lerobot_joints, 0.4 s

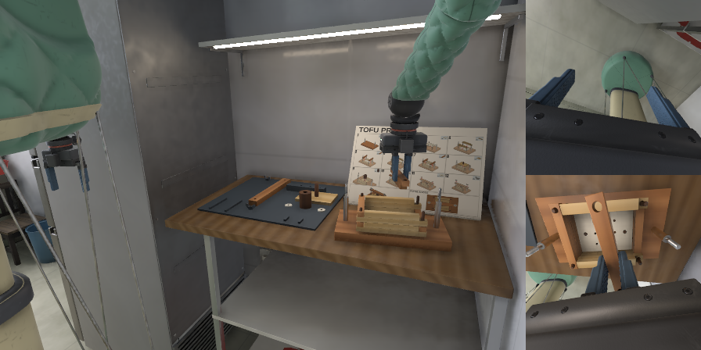R joints 36 89 -70 96 85 -56 2, 532 -753 976, 0 1 -100, 12 -99 -1, 17. L joints 24 61 -70 139 41 -86 74, 366 228 965, 0 0 -100, 0 -100 0, 110. Torso joints 945. Base. Camera -425 -631 1265, 92 27 -28, 26 -96 -5
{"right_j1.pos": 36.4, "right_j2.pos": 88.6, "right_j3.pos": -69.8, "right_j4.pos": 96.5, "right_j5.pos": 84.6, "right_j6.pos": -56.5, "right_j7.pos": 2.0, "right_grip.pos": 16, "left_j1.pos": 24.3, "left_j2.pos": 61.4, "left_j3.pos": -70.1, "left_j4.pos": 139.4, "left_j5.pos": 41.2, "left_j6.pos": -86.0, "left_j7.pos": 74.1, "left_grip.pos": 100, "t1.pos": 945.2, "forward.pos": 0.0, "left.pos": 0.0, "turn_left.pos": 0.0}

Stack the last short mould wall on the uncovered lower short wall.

{"right_j1.pos": 34.4, "right_j2.pos": 87.4, "right_j3.pos": -70.2, "right_j4.pos": 88.8, "right_j5.pos": 87.7, "right_j6.pos": -53.6, "right_j7.pos": 4.4, "right_grip.pos": 0, "left_j1.pos": 24.3, "left_j2.pos": 61.4, "left_j3.pos": -70.1, "left_j4.pos": 139.3, "left_j5.pos": 41.3, "left_j6.pos": -85.9, "left_j7.pos": 74.0, "left_grip.pos": 100, "t1.pos": 945.2, "forward.pos": 0.0, "left.pos": 0.0, "turn_left.pos": 0.0}
